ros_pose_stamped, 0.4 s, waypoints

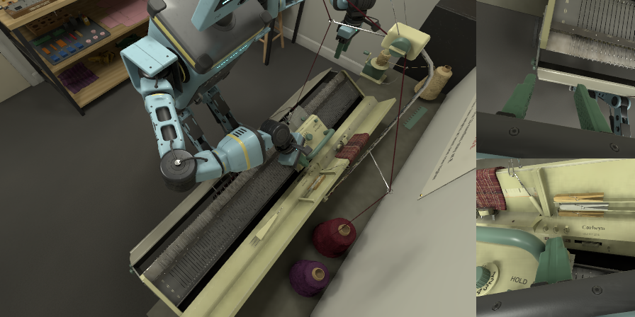R 577 -72 880, 54 33 -77, 31 -93 -19, 0. L 413 414 984, 3 -1 -100, -2 -100 1, 52. Base. Camera 666 -564 1673, -31 38 -87, 76 65 1
right_pose: {position: {x: 0.5773, y: -0.0719, z: 0.8800}, orientation: {x: -0.934, y: -0.120, z: -0.306, w: 0.139}}
right_gripper: {position: 0.0000}
left_pose: {position: {x: 0.4132, y: 0.4137, z: 0.9840}, orientation: {x: 1.000, y: -0.012, z: 0.014, w: 0.005}}
left_gripper: {position: 0.0520}
base: {forward: 0.0000, left: 0.0000, turn_left: 0.000}

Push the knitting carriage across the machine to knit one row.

right_pose: {position: {x: 0.5808, y: 0.0269, z: 0.8803}, orientation: {x: -0.920, y: -0.148, z: -0.318, w: 0.177}}
right_gripper: {position: 0.0002}
left_pose: {position: {x: 0.4137, y: 0.4148, z: 0.9832}, orientation: {x: 1.000, y: -0.012, z: 0.014, w: 0.006}}
base: {forward: -0.0002, left: 0.0000, turn_left: 0.000}
